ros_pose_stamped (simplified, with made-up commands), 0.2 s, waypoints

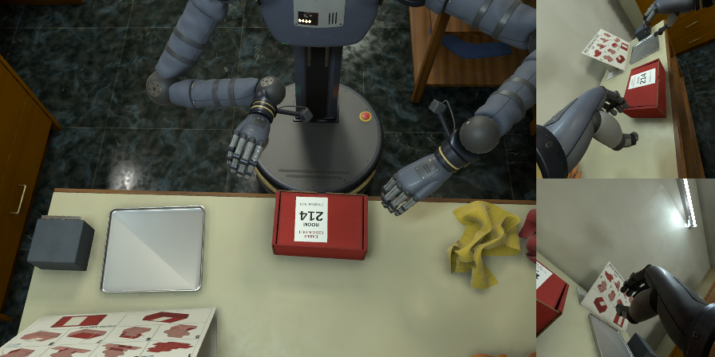R 514 -152 160, 81 -31 -50, 54 4 84, 22, tips 15 28 124, 21 66 126, 4 65 125, -13 66 122, -27 68 110. L 551 193 158, 9 -15 -99, -49 86 -17, 50, tips 15 -14 124, 21 -79 125, 4 -79 125, -12 -80 122, -27 -82 110. Base. Camera 1015 6 1218, -42 -9 -90, -7 100 -7
right_pose: {position: {x: 0.5140, y: -0.1525, z: 0.1599}, orientation: {x: 0.653, y: 0.570, z: 0.230, w: 0.442}}
right_gripper: {position: 0.0222}
right_thumb: {thumb_x: 0.0150, thumb_y: 0.0281, thumb_z: 0.1242}
right_index: {index_x: 0.0205, index_y: 0.0657, index_z: 0.1256}
right_middle: {middle_x: 0.0043, middle_y: 0.0650, middle_z: 0.1252}
right_ring: {ring_x: -0.0127, ring_y: 0.0661, ring_z: 0.1216}
right_little: {little_x: -0.0274, little_y: 0.0680, little_z: 0.1097}
left_pose: {position: {x: 0.5509, y: 0.1926, z: 0.1581}, orientation: {x: -0.254, y: 0.963, z: -0.083, w: 0.023}}
left_gripper: {position: 0.0499}
left_thumb: {thumb_x: 0.0150, thumb_y: -0.0144, thumb_z: 0.1241}
left_index: {index_x: 0.0210, index_y: -0.0790, index_z: 0.1252}
left_middle: {middle_x: 0.0041, middle_y: -0.0795, middle_z: 0.1253}
left_ring: {ring_x: -0.0124, ring_y: -0.0795, ring_z: 0.1217}
left_little: {little_x: -0.0271, little_y: -0.0819, little_z: 0.1096}
base: {forward: 0.0000, left: 0.0000, turn_left: 0.000}

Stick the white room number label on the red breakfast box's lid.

finished: true
